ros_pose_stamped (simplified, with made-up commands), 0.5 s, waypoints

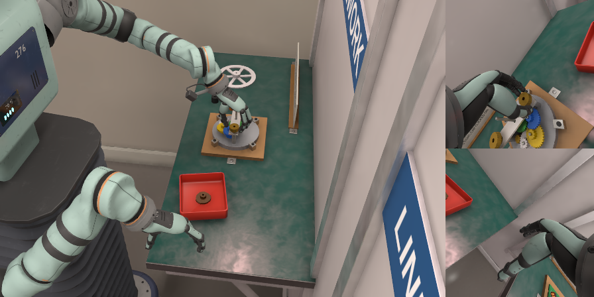R 408 -114 163, 0 0 -100, 96 26 0, 81, tips 13 -10 103, 18 89 104, 3 90 105. L 431 338 92, 0 0 -100, -99 11 0, 31, tips 13 -17 104, 20 -61 105, 5 -61 105. Base. Camera 614 -592 928, -16 70 -70, 97 23 1
right_pose: {position: {x: 0.4080, y: -0.1144, z: 0.1631}, orientation: {x: 0.606, y: 0.795, z: 0.000, w: 0.002}}
right_gripper: {position: 0.0806}
right_thumb: {thumb_x: 0.0127, thumb_y: -0.0104, thumb_z: 0.1033}
right_index: {index_x: 0.0178, index_y: 0.0890, index_z: 0.1043}
right_middle: {middle_x: 0.0034, middle_y: 0.0896, middle_z: 0.1053}
left_pose: {position: {x: 0.4312, y: 0.3381, z: 0.0920}, orientation: {x: -0.668, y: 0.744, z: 0.001, w: 0.002}}
left_gripper: {position: 0.0310}
left_thumb: {thumb_x: 0.0129, thumb_y: -0.0175, thumb_z: 0.1042}
left_index: {index_x: 0.0204, index_y: -0.0609, index_z: 0.1054}
left_middle: {middle_x: 0.0053, middle_y: -0.0612, middle_z: 0.1055}
base: {forward: 0.0000, left: 0.0000, turn_left: 0.000}

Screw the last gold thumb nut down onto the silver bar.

right_pose: {position: {x: 0.4079, y: -0.1142, z: 0.1631}, orientation: {x: 0.606, y: 0.795, z: 0.000, w: 0.002}}
right_thumb: {thumb_x: 0.0126, thumb_y: -0.0103, thumb_z: 0.1033}
right_middle: {middle_x: 0.0034, middle_y: 0.0895, middle_z: 0.1053}
left_pose: {position: {x: 0.4307, y: 0.3382, z: 0.0918}, orientation: {x: -0.672, y: 0.741, z: 0.001, w: 0.001}}
left_gripper: {position: 0.0218}
left_thumb: {thumb_x: 0.0129, thumb_y: -0.0214, thumb_z: 0.1041}
left_index: {index_x: 0.0204, index_y: -0.0559, index_z: 0.1054}
left_middle: {middle_x: 0.0053, middle_y: -0.0562, middle_z: 0.1055}
base: {forward: 0.0001, left: 0.0001, turn_left: 0.000}
